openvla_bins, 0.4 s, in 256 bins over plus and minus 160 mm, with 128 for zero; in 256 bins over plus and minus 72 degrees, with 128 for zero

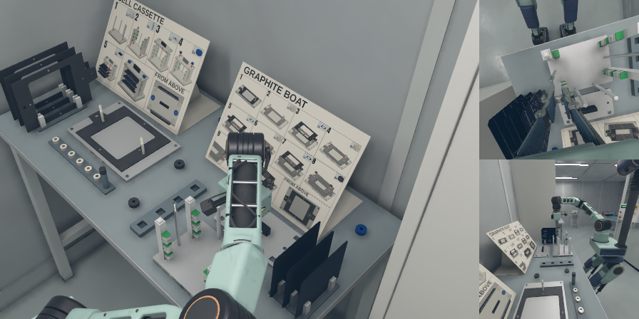R 8 182 1211, -1 71 70, -71 -50 50, 17. Base. Camera 1135, 1 -71 -70

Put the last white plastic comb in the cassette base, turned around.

128 131 131 128 128 128 2 128 128 128
